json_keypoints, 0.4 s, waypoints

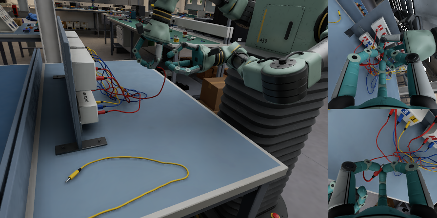R 600 -69 187, 24 -2 -97, 1 -100 2, 6, tips 0 -14 132, 7 5 131, -8 6 132. L 532 -29 214, 99 -14 -9, 9 -1 100, 26, tips 0 21 147, 18 -10 146, -18 -10 147. Base. Camera 861 564 384, -42 -79 -46, -90 43 8
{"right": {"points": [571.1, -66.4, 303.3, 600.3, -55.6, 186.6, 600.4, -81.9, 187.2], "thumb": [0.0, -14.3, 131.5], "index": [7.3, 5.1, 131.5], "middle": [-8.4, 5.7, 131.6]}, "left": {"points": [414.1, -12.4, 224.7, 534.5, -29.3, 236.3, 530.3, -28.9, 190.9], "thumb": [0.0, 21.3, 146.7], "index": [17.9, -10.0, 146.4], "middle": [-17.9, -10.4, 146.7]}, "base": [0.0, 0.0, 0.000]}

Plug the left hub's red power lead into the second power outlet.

{"right": {"points": [571.1, -66.6, 303.3, 600.3, -58.9, 186.7, 600.4, -78.9, 187.1], "thumb": [0.0, -6.4, 126.6], "index": [8.8, 1.0, 131.1], "middle": [-5.7, -1.8, 127.0]}, "left": {"points": [426.7, -37.7, 210.7, 547.2, -54.6, 222.3, 542.8, -54.2, 176.4], "thumb": [0.0, 21.2, 146.7], "index": [17.6, -9.7, 146.1], "middle": [-17.9, -10.3, 146.8]}}
